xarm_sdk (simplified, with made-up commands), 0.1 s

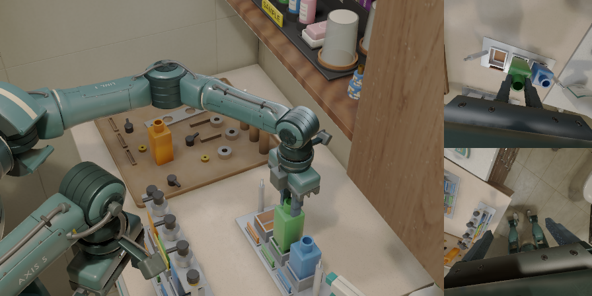R 416 -9 353, 0 0 -100, 0 -100 0, 110. L 548 406 170, 0 0 -100, 79 -61 0, 26. Base. Camera 750 -380 1063, -30 67 -67, 92 39 -2
right.set_servo_cartesian([416.3, -9.0, 353.1, -180.0, 0.0, 0.0])
right.set_gripper_position(850)
left.set_servo_cartesian([548.3, 405.5, 170.2, -179.7, 0.0, 52.2])
left.set_gripper_position(201)
base.move(0.0, 0.0, 0.0)

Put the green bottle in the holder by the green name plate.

right.set_servo_cartesian([416.3, -9.1, 353.1, -179.9, 0.0, 0.0])
left.set_servo_cartesian([548.3, 405.5, 168.2, -179.7, 0.0, 52.2])
left.set_gripper_position(167)
